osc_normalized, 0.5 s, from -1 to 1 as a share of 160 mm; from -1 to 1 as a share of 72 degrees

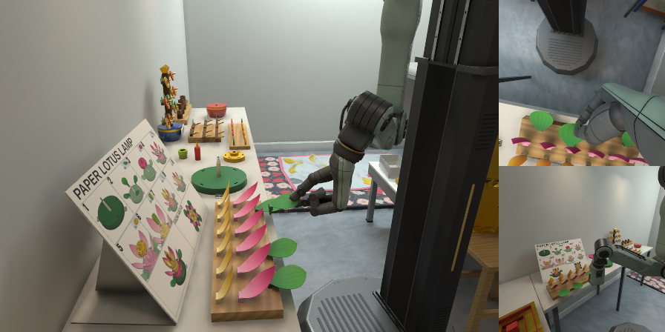R 362 142 107, 74 -43 -51, -43 29 -86, 0, tips 19 46 149, 22 63 151, 8 53 80, -13 49 72. Base. Camera 624 878 517, -18 -91 -38, -98 19 0

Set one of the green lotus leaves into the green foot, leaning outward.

[0.143, -0.465, 0.190, 0.094, -0.086, -0.368, 0.99, 0.000, 0.000, 0.000, 0.000, 0.000, 0.000, 0.000, 0.000, 0.000, 0.000, 0.006, -0.006, 0.000, 0.000, 0.000]
